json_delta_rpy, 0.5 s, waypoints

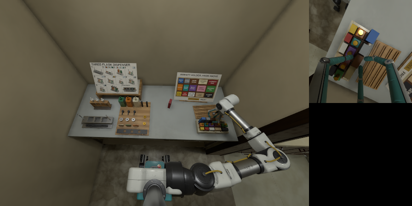R 474 -506 123, -1 1 -100, 100 -1 -1, 36, tips 0 -34 200, 17 10 199, -17 10 199. Base. Camera 52 -10 1100, 50 2 -87, 3 -100 -1

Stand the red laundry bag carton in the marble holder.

{"arm": {"position": {"x": 41.9, "y": 84.6, "z": 75.9}, "rotation": {"roll": 0.2, "pitch": -0.2, "yaw": 11.6}, "thumb": {"thumb_x": 0.0, "thumb_y": -0.6, "thumb_z": 0.0}, "index": {"index_x": 0.6, "index_y": 0.1, "index_z": -0.1}, "middle": {"middle_x": -0.2, "middle_y": 0.1, "middle_z": 0.0}}, "base": {"forward": 0.0, "left": -0.1, "turn_left": 0.0}}
